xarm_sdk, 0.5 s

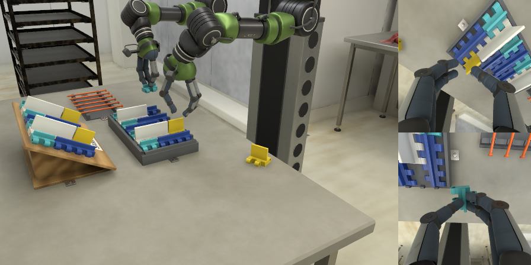R 431 -148 113, -1 -1 -100, -3 -100 1, 2, tips 0 -10 144, 12 10 146, -12 9 146. L 510 137 121, -1 0 -100, 50 -87 -1, 23, tips 0 21 145, 12 -19 147, -12 -19 146. Base. Camera 1066 879 482, -58 -69 -42, -77 64 1
right.set_servo_cartesian([430.6, -147.9, 113.3, 179.3, 0.5, -1.6])
right.set_gripper_position(14)
right.move_thumb(0.0, -9.8, 144.2)
right.move_index(11.5, 9.8, 145.6)
right.move_middle(-11.5, 8.9, 146.2)
left.set_servo_cartesian([510.2, 137.5, 121.1, -179.7, 0.3, 29.7])
left.set_gripper_position(154)
left.move_thumb(0.0, 20.8, 145.3)
left.move_index(11.5, -19.2, 146.9)
left.move_middle(-11.5, -19.2, 146.5)
base.move(0.0, 0.0, 0.0)

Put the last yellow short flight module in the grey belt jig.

right.set_servo_cartesian([481.6, -1.6, 108.6, 179.9, 0.1, -6.4])
right.set_gripper_position(0)
right.move_thumb(0.0, -4.1, 141.8)
right.move_index(11.5, 6.2, 144.2)
right.move_middle(-11.5, 3.8, 144.4)
left.set_servo_cartesian([457.2, 236.6, 120.6, -179.8, -0.1, 73.4])
left.set_gripper_position(156)
left.move_thumb(0.0, 20.5, 145.9)
left.move_index(11.5, -19.4, 146.9)
left.move_middle(-11.5, -19.4, 146.7)
base.move(-0.1, -0.2, 0.0)
